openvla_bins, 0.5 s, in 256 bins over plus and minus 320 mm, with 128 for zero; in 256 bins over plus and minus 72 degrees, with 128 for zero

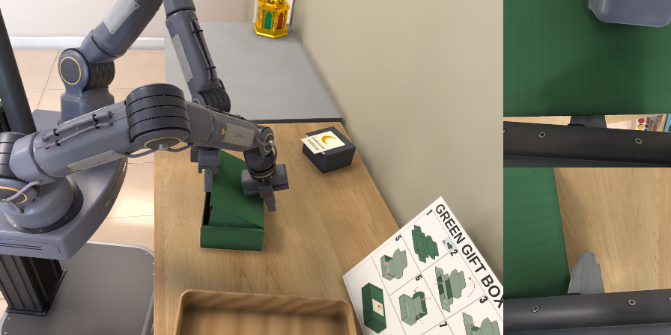R 52 100 1109, 20 74 65, 98 -16 -12, 0. L -109 48 1078, -8 85 52, 2 53 -85, 0. Base. Camera 842, 9 -75 -65

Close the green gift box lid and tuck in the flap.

129 131 131 128 128 128 0 125 127 127 129 132 125 1 128 128 128
